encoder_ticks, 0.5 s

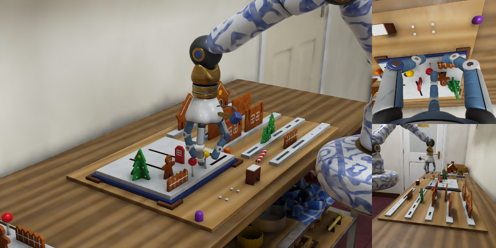R joints -52 42 -52 106 42 54 -50, 498 110 888, 0 1 -100, 86 51 0, 39, tips 0 -27 146, 24 14 146, -23 14 146. Torso joints 514. Camera 315 1274 1397, 18 -92 -34, -98 -20 1
1453,2524,1455,3250,2521,2662,1485,39,0,-27,146,24,14,146,-23,14,146,514

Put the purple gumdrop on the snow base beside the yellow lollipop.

1346,2618,1492,3180,2582,2654,1709,40,0,-27,146,25,14,147,-24,14,147,513
